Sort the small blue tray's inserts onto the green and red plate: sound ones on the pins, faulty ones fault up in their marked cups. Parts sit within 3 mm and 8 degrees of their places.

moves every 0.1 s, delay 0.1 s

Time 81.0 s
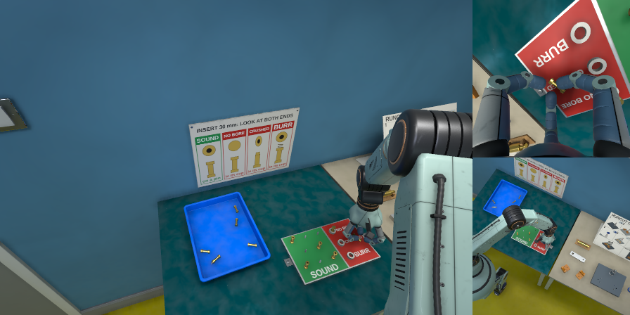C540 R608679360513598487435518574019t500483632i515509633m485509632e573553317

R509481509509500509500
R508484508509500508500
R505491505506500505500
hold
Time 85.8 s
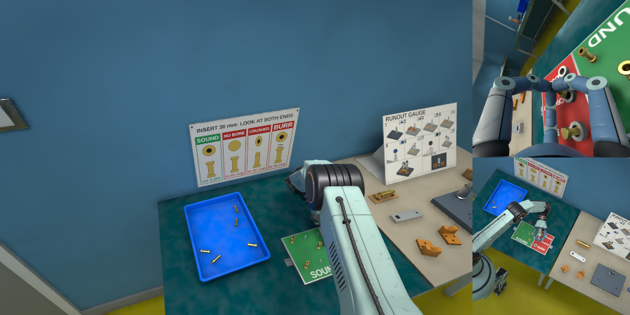C540 R593675353555534424480594528005t500490631i509505632m490505632e553594337

R500502500
R500504500
R500505500
R500505500
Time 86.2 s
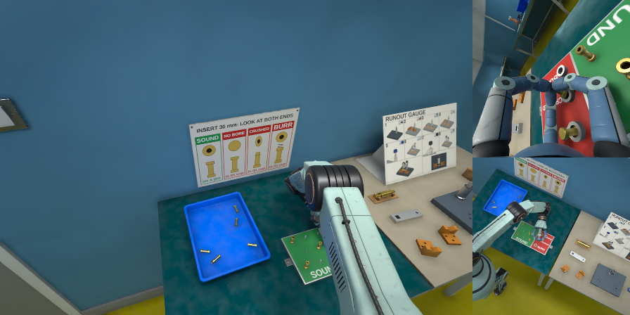C540 R593676353555534424480594528005t500490631i509505632m490505632e553595337

R500503499
R500502500
hold
hold
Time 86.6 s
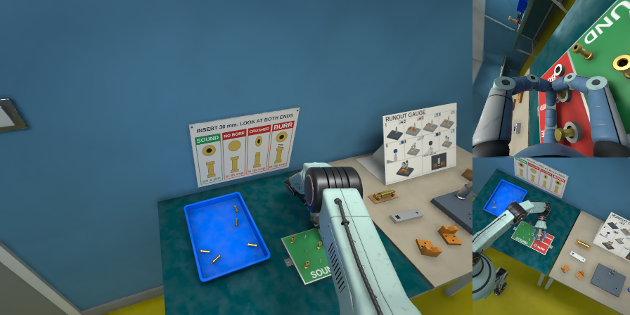C540 R593677353555534424480594528005t500490631i509505632m491505632e553597337

hold
R498500502505500504500
R497500503511500508500
R496499504513500509500
R495499505513500509500
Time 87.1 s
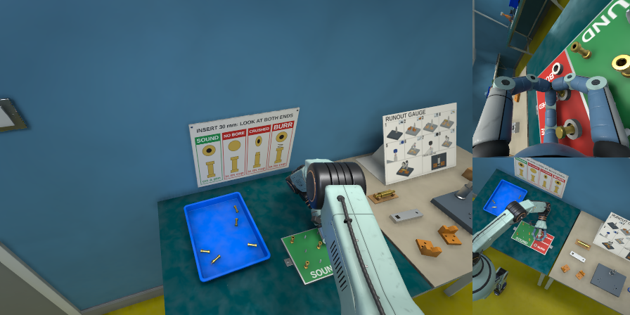C540 R593677354553543427475590535005t500490631i510505633m491505633e553591336

R496500505513500509500
R497501504513501509500
R499501502512501509500m510499492
R500502501510500508500
